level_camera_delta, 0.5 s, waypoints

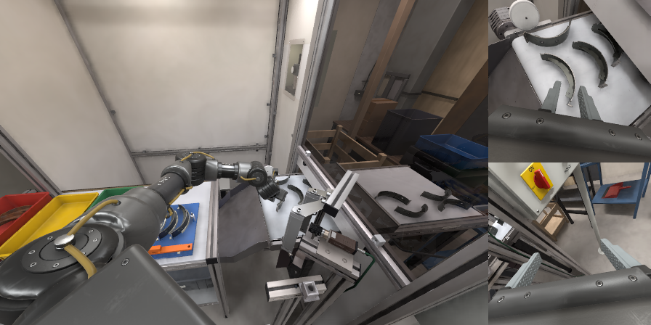R 460 625 -111, 48 50 72, 71 25 -65, 110. L 169 602 572, 38 74 55, 83 0 -56, 33. Base. Head 34 36. Camera 695, 0 58 81, 100 0 0

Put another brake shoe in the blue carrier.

R499500500500500500500 L527562505500500500500 E499500
